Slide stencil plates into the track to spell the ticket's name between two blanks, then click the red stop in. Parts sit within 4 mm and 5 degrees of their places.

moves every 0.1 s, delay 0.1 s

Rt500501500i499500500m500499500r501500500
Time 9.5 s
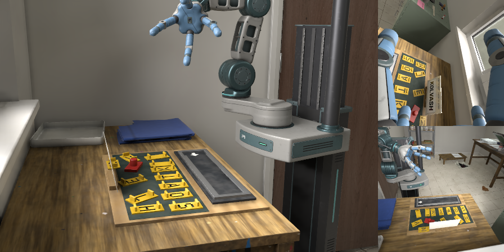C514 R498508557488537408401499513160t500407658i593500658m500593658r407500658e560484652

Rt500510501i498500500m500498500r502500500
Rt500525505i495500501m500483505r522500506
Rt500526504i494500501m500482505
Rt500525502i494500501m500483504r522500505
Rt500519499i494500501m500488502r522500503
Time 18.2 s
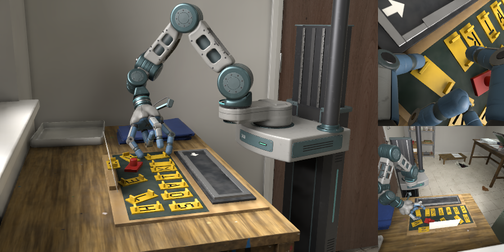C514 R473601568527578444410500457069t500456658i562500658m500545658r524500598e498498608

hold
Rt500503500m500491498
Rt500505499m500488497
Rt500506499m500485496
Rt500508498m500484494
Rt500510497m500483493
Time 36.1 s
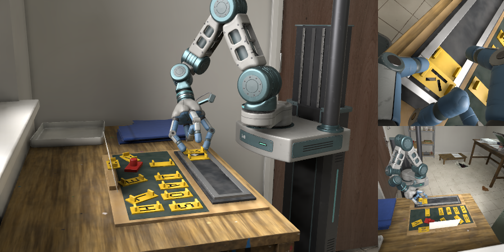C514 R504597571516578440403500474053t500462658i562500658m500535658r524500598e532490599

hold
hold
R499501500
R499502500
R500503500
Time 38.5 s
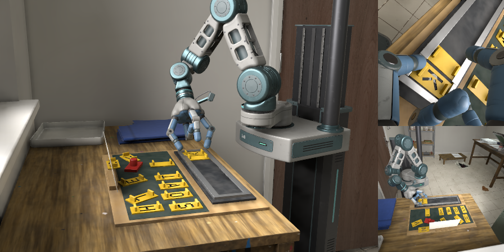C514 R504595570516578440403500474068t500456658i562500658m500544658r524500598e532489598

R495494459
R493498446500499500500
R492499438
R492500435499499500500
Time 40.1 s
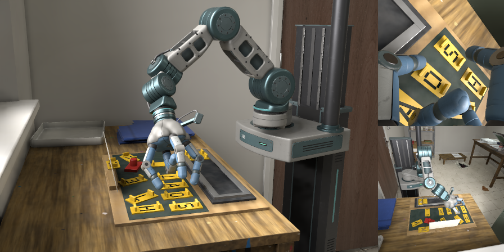C514 R493596491520578441405500469068t500456658i562500658m500544658r524500598e522502561

hold
R500507500
R500513500
R500513500
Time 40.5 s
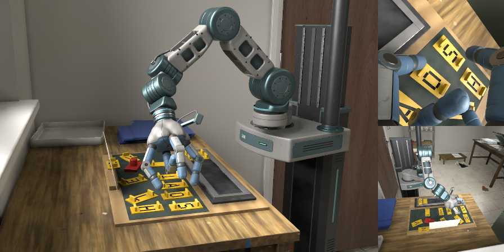C514 R493597491519578440405500469068t500456658i562500658m500544658r524500598e522503561

R500509500
R500504501
hold
hold
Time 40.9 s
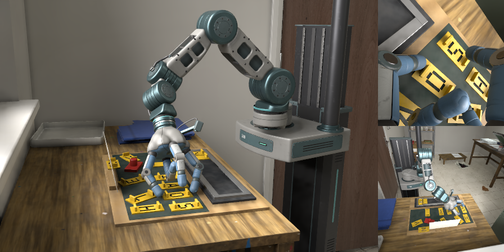C514 R493601491520578440405500469068t500456658i562500658m500544658r524500598e520504560

R500500500
Rt500507500m500489500
hold
hold
Rm500494499
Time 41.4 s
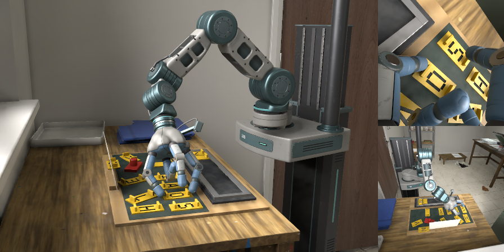C514 R493601491520578440405500469057t500461658i562500658m500537658r524500598e520504560

Rt500504499m500491498
Rt500506498m500488497
Rt500507497m500486496
Rt500509496m500484495
Rt500510496m500483494
Rt500512496m500482493
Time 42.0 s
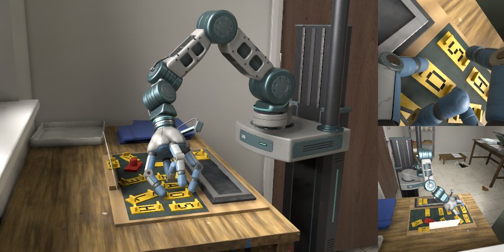C514 R493601491520578440405500469054t500462657i562500658m500535658r524500598e520504560

hold
hold
R500494500
R499488501
R500482505
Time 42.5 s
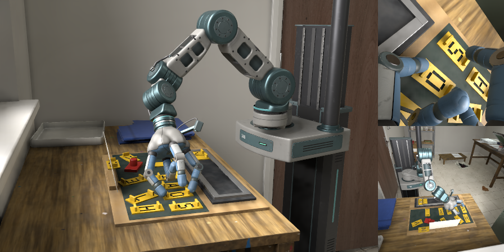C514 R493600491520578440405500469053t500462657i562500658m500534658r524500598e521504560

R501479512
R502483526500501500500
R503490540
R504496552
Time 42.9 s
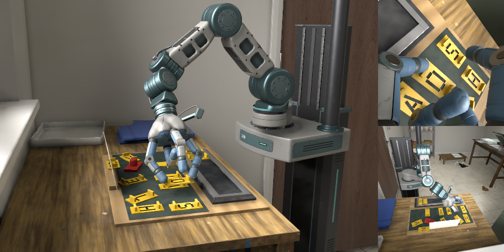C514 R493593497519578440405500469053t500462657i562500658m500534658r524500598e524499565

R505499559500501500500
R506500562
R506500563501501499500
R506501563501501499500
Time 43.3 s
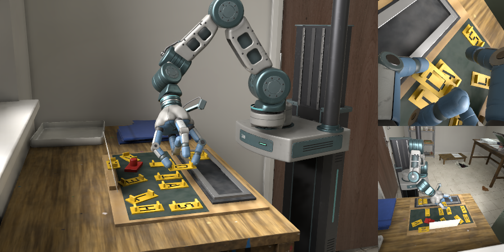C514 R496592520517578439404499471053t500462657i562500658m500534658r524500598e528493577

R506501563
R506500563500501499500e507498526
R505500563e506498526
R506501563
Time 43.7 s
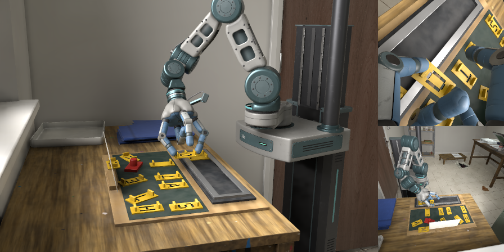C514 R498592547516577439404499473053t500462657i562500658m500534658r524500598e531490589

R505502562501501500500
R504504555
R505506545
R502507531501500499500
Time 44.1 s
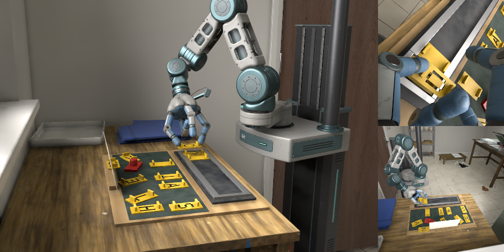C514 R501593572515577439403499475053t500462657i562500658m500534658r524500598e532489599

R502506519
R502507506
R501508498
R502506492
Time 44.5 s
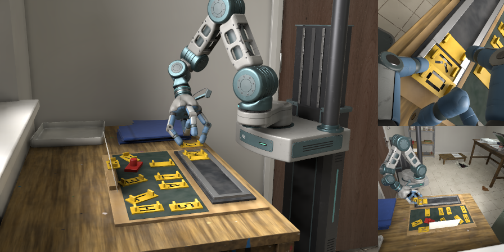C514 R502595581515578439403500475053t500462657i562500658m500534658r524500598e530490604

R503504488
R504501485
R504500484
R504500483
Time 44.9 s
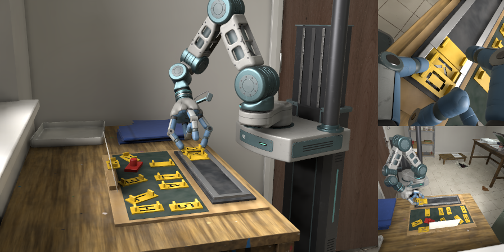C514 R503597576516578439403500475053t500462657i562500658m500534658r524500598e530490602

R505500483
R504500486
R503500489
hold
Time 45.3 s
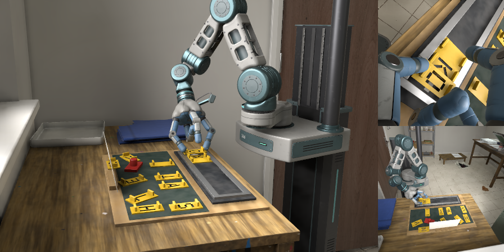C514 R505597569516578439403500475053t500462657i562500658m500534658r524500598e532490598

R500500500
R498499507
R497500511
R498501508
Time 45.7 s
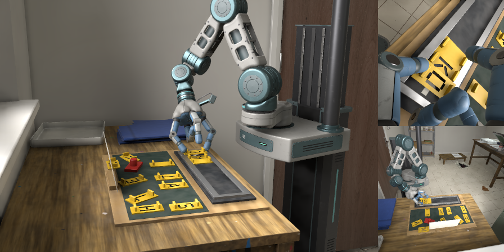C514 R505597569516578439403500475053t500462657i562500658m500534658r524500598e532490598

R499502503
R500502501
R500502500
R500502500
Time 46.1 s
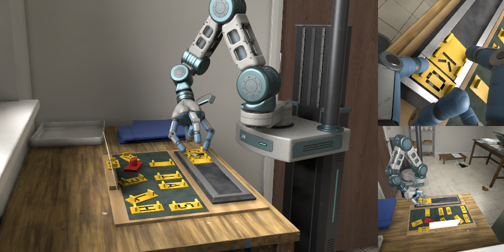C514 R504598571516578439403500475053t500462657i562500658m500534658r524500598e531490600

hold
R500500500
hold
Rt500494500m500508500
Rt500490500m500513500
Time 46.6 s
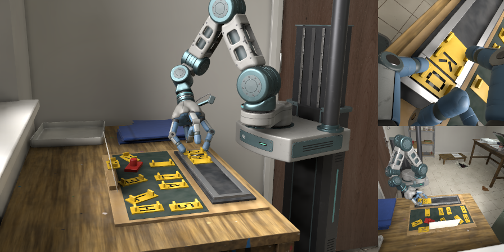C514 R504598571516578439403500475053t500462657i562500658m500535658r524500598e531490600

Rt500487500
Rt500493500m500509500
Rt500502500m500501499
Rt500506500m500497499
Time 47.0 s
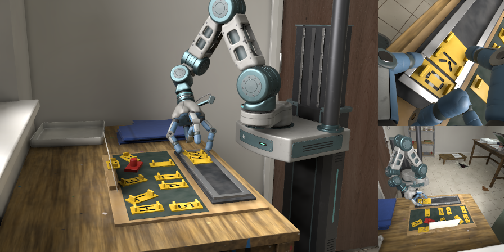C514 R504598571516578439403500475077t500451657i562500658m500547658r524500598e531490600

Rt500505501
hold
hold
Rt500501500
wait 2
R500496500
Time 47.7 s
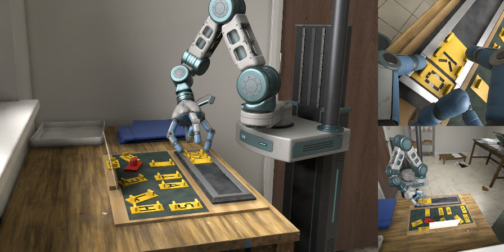C514 R504598571516578439403500475068t500457658i562500658m500544657r524500598e531490600

R500492499
R498489495501499500500
R496487488501498500500
R491489473502495501500
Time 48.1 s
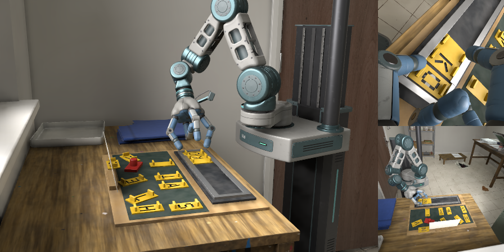C514 R504595569516578440403500474068t500457658i562500658m500544657r524500598e532489598

R485494459503493501500
R480498445504491501500
R478499437504489502500
R478499433504488503500
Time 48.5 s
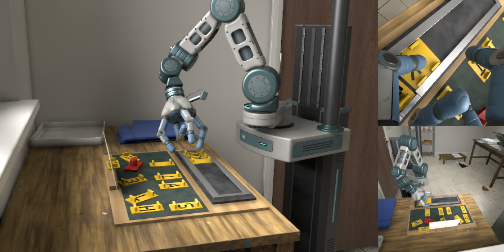C514 R497592551522582447407501463068t500457658i562500658m500544657r524500598e530489590

R477500433504489503500
R477500433504489503500
R477500433503489503500
R477501433503489504500
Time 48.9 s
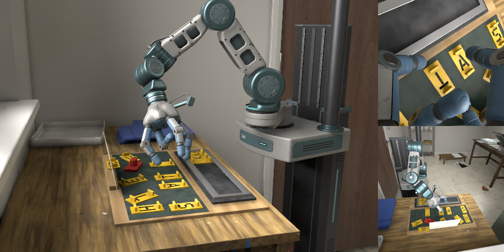C514 R488592523528586457415501448068t500457658i562500658m500544657r524500598e521495576

R477502435503489504500
R480505443503491503500
R483508453502493503500
R488508467500495502500
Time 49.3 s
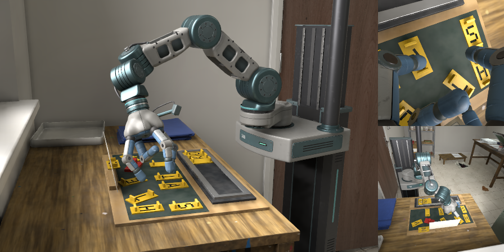C514 R479594498530589466424501436068t500457658i562500658m500544657r524500598e509508561

R492506480500497502500
R495503492
R498501497
R499500500499500500500
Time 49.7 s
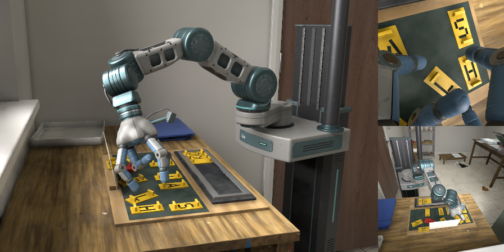C514 R477596490529590468426500432068t500457658i562500658m500544657r524500598e503516555

hold
hold
Rt500511500m500514500
Rt500516502m500519501
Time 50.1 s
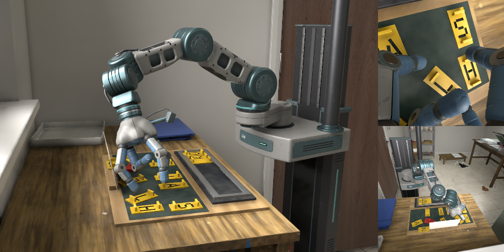C514 R476596490530590468426500432068t500457658i562500658m500544657r524500598e502517555

Rt500516502m500519501
Rt500517499m500514500
hold
hold
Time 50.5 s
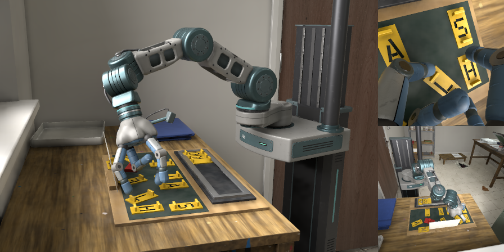C514 R476596490530590468426500432067t500477659i562500658m500564658r524500598e502517555

hold
hold
hold
R500507500
R499513500
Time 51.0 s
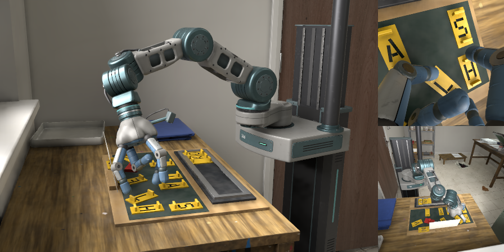C514 R476596491530590468426500432065t500482657i562500658m500566658r524500598e502517555

R500513500
R500509500
R500505500
hold
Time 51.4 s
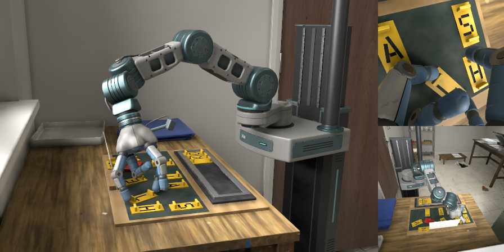C514 R476601490530590468426500432065t500482657i562500658m500566658r524500598e502518555

hold
hold
Rt500504500m500492500
hold
hold
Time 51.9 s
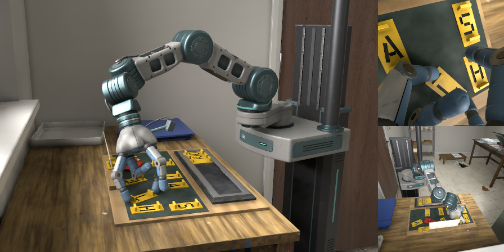C514 R476601490530590468426500432061t500484657i562500658m500563658r524500598e502518555

Rt500502500m500496500
Rt500503500m500494499
Rt500504500m500491499
Rt500505499m500489498
Rt500506498m500488498
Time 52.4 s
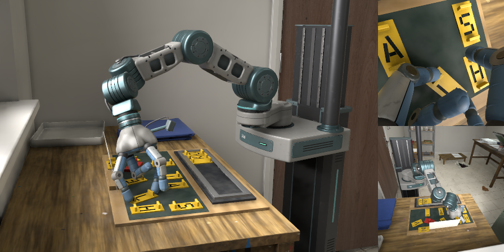C514 R476601491530590468426500432056t500485658i562500658m500560658r524500598e502518555

Rt500506496m500487498
Rt500507495m500486499
hold
hold
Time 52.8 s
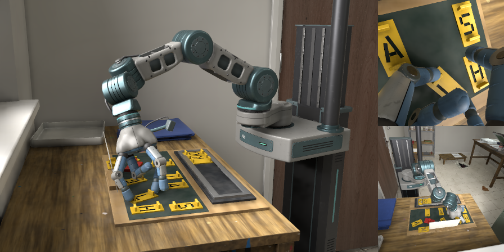C514 R476601491530590468426500432054t500486658i562500658m500559657r524500598e502518555

R500494500
R500487501
R501481503500503500500e507490504
R505479507500508500500e517482505
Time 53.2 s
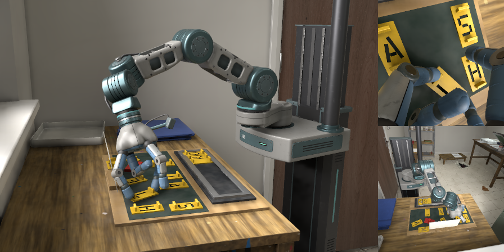C514 R476599491530590468426500432054t500485657i562500658m500559657r524500598e502517555

R512483515500516500500e532468509
R517490524500524500500
R521496532500532500500
R524499536501536500500
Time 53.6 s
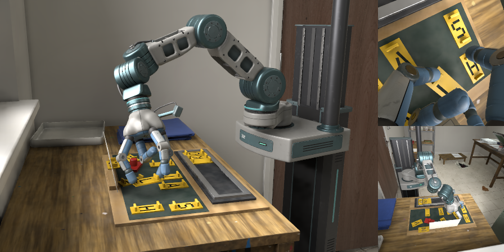C514 R480592496522590462413500450054t500485657i562500658m500559657r524500598e515505559

R524500537501538500500
R523500536501538500500
R521501535501538499500
R520501534501538499500
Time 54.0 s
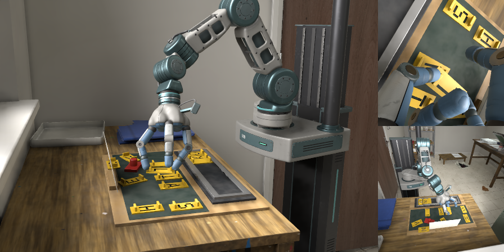C514 R488592509501589455400499496054t500485657i562500658m500559657r524500598e539491567

R518501534501538499500
R517500533501538500500
R515500531501538500500
R513500530501538500500
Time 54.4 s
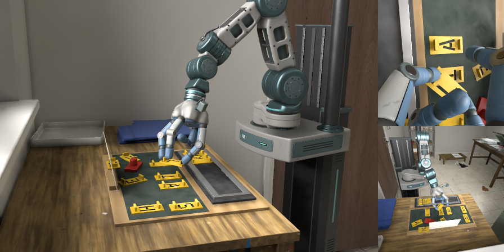C514 R495592524478590461413501550054t500485657i562500658m500559657r524500598e560485572

R511501530501538499500
R510501530501539499500e527501500
R508500529501539500500e521502498
R506500528501538500500e513502496
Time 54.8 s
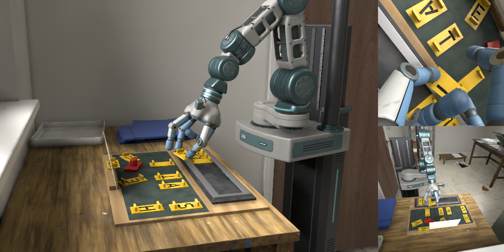C514 R500592539460590482460501592054t500485657i562500658m500559657r524500598e574484573

R503500527501538499500
R502501527501539499500
R500501526501539500500
R498501526501538500500
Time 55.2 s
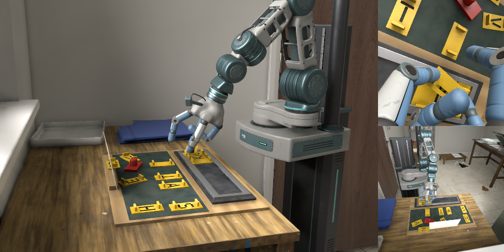C514 R502592552457590506515501599054t500485657i562500658m500559657r524500598e577484572

R497500526501538500500
R495500526501539500500
R493501526500539500500
R492502526500537500500
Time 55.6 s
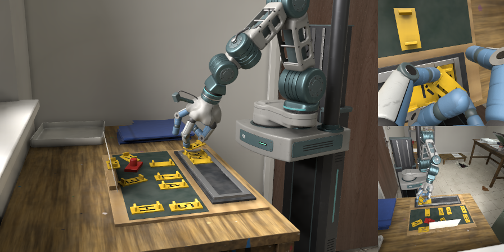C514 R501592564467590529566500575054t500485657i562500658m500559657r524500598e571486567

R492504523500532499500
R493506519501527499500
R494507513501519500500
R496506507501511500500
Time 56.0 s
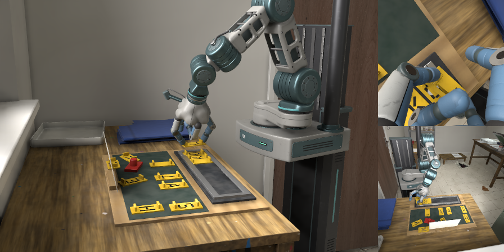C514 R499593574485590541593500535054t500485657i562500658m500559657r524500598e559489564

R500506500500504500500
R501507495
R503506491
R503504488500500500500
